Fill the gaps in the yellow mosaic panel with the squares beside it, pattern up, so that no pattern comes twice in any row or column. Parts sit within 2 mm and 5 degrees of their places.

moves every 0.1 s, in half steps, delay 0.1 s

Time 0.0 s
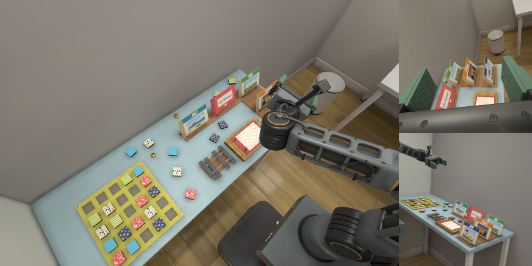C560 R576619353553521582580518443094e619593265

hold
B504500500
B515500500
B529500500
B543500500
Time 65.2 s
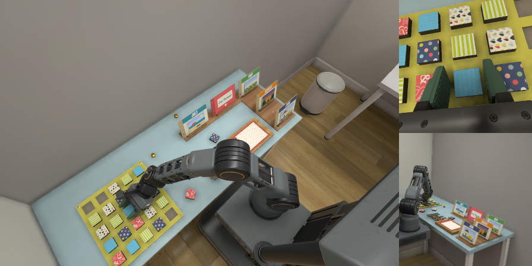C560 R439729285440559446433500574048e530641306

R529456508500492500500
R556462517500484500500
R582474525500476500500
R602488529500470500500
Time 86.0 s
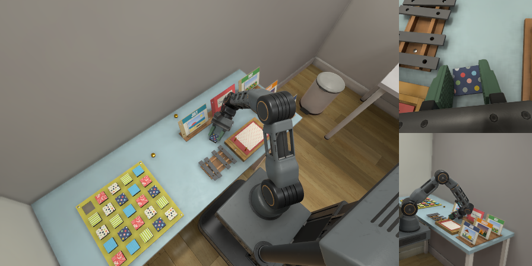C560 R528730372457556429414500552038e568640352

R485444490
R465444476499502502500
R443456463499504502500
R423474449500504500500
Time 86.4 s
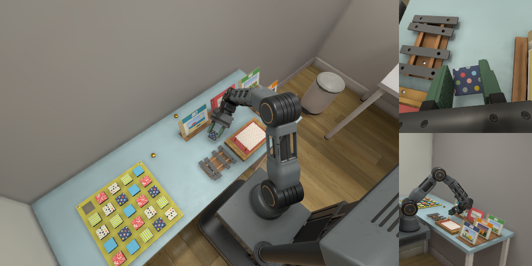C560 R525720370457556429415500552038e568635346

R410486440500506500500
R404494436499506502500
R402498437499506502500
R402500437500508500500
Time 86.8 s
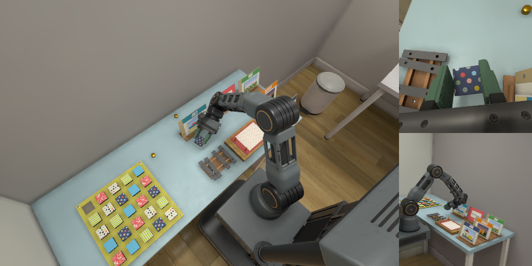C560 R510716360455556431416500555038e562631338

R402500434500508500500
R402500434499508502500
R401500436499508502500
R402500437
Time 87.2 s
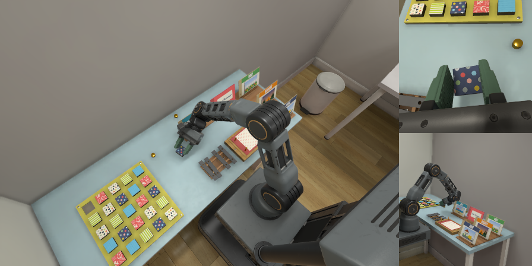C560 R487716345451556433419500559038e555631332

R402500437502506501500
R402500437500508500500
R401500436499508502500
R401500436499508502500
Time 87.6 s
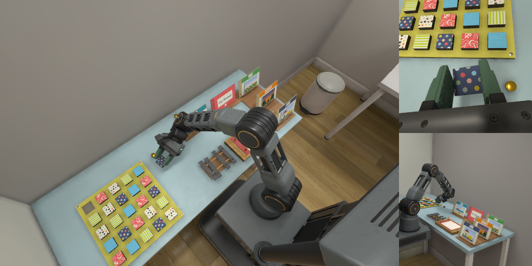C560 R467716332449556435422501562038e546634327

R402500437500508500500
R402500437502508501500
R402500437501506503500
R401500436499508502500
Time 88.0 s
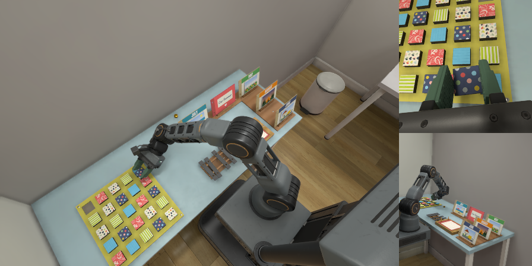C560 R447716318445556438425501566038e537638322

R402502437500508500500
R402500437500508500500
R402500437500506500500
R402502437501506503500
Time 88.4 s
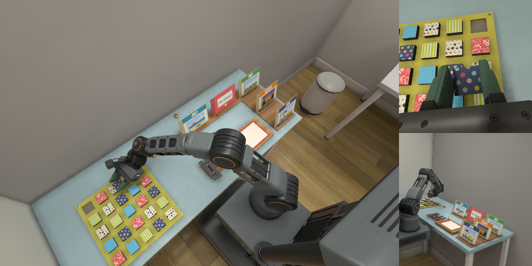C560 R429716307443556440428501569038e527647316

R402504437501508503500
R409512442499508502500
R420520450500506500500
R442530465
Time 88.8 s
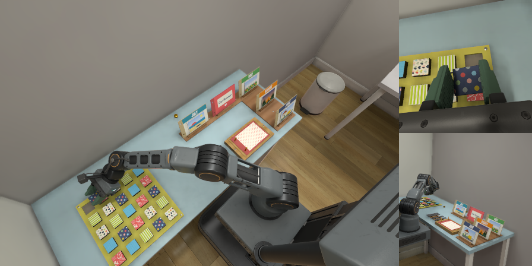C560 R407717292440556443431501572038e516661310

R463536479501504503500
R483534493
R494528498
R499518502500500500500
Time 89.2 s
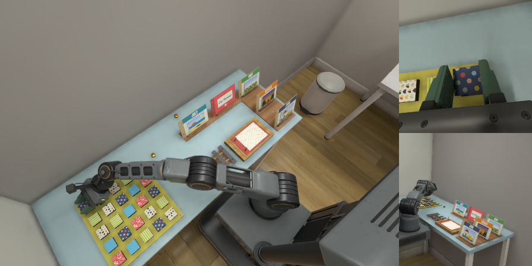C560 R398723287438556444433500574038e510674307

R501514503
hold
hold
hold
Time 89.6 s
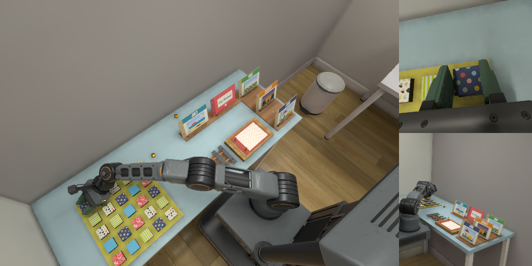C560 R398726287438555444433500574038e510675307

R501506503500502500500
R502512504
R502514504501502498500
R502510501
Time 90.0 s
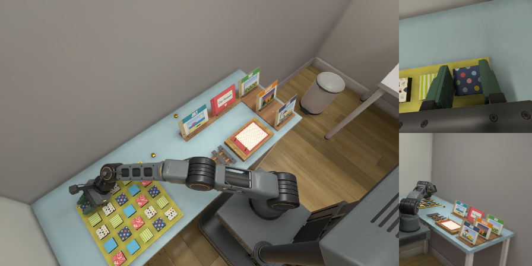C560 R398728287438556445434500575038e510675307

R500508500
R500508500
hold
R500506500
R500506500500500500500
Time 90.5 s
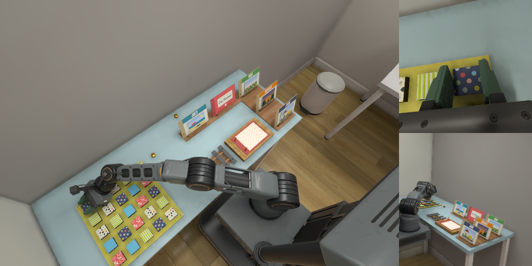C560 R398729287438556445434500575038e510676307

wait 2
R500498500
R500494500
R500492500
hold
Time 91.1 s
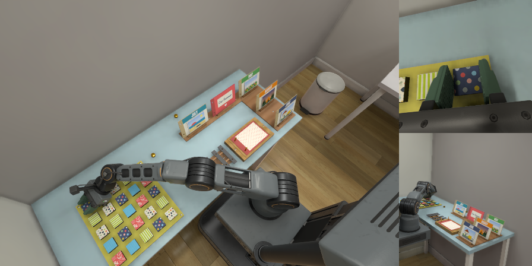C560 R398729287438556445434500575038e510676307

hold
hold
R500502500
R500504500
R500506500
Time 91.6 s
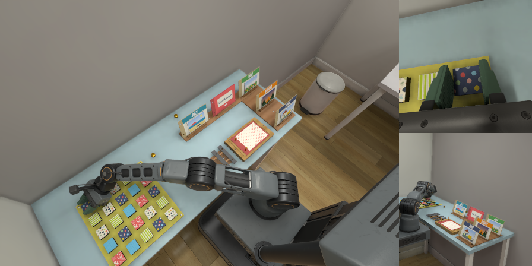C560 R398728287438556445434500575038e510676307

R500506500
hold
R502504501
hold
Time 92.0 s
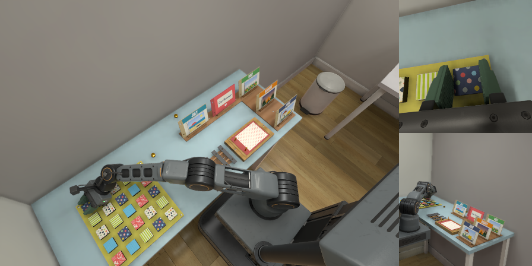C560 R398729287438556445434500575038e510676307

hold
R502500501500502500510
hold
hold
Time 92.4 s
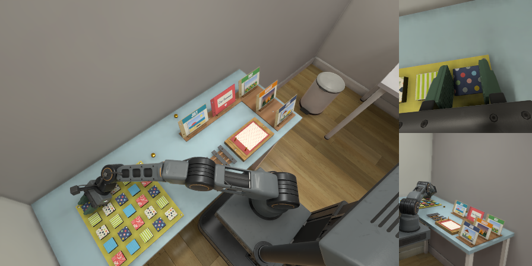C560 R398730287437556445434500575038e510676307

hold
R500500500
hold
hold
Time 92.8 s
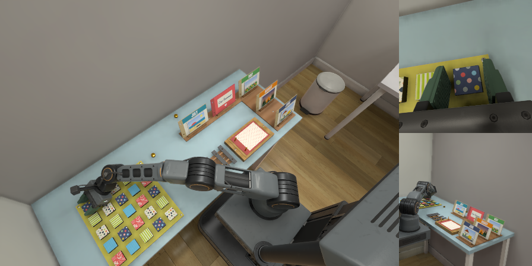C560 R398730287437556446434500576048e510676307

hold
R500488500
R502474501500500500540
R508452506500500500540
R515438513500500500540
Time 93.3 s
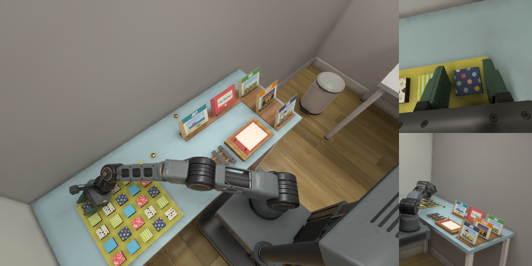C560 R398727287437556446434500576048e510674307

R528426527500500500540
R541426536500498500540
R548434543500498500536
R546448539
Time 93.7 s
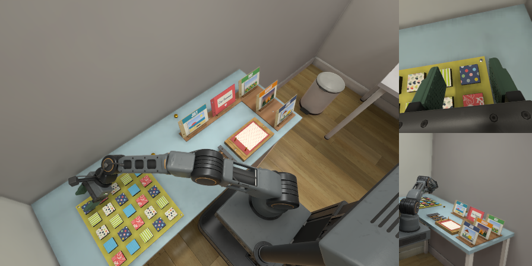C560 R404713292437556445434500575067e516661309

R534466531
R521478519
R509492508
R503496502
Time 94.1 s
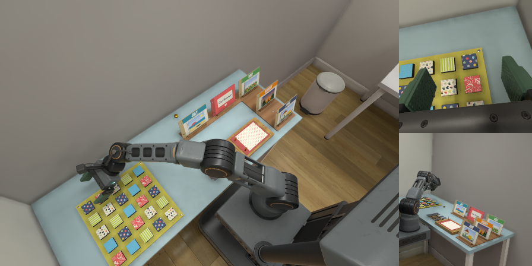C560 R411705298438556445434500575094e522652311

hold
R500500500
hold
hold
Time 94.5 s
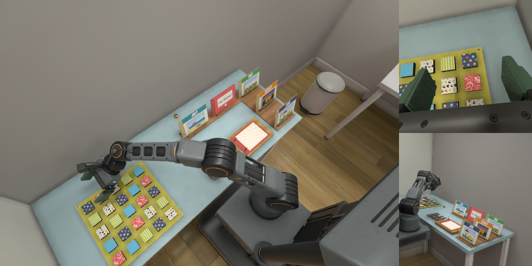C560 R411705299438556445434500575094e522651312

hold
hold
hold
hold
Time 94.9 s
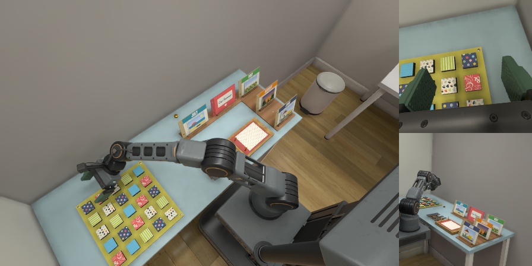C560 R411705299438556445434500575094e522651312

hold
hold
hold
hold
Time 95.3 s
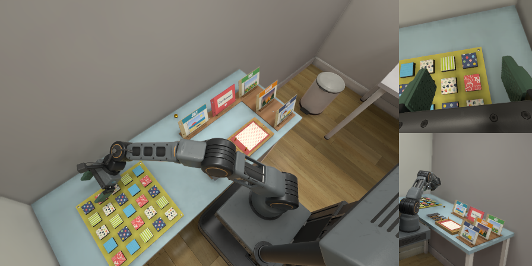C560 R411705299438556445434500575094e522651312

done
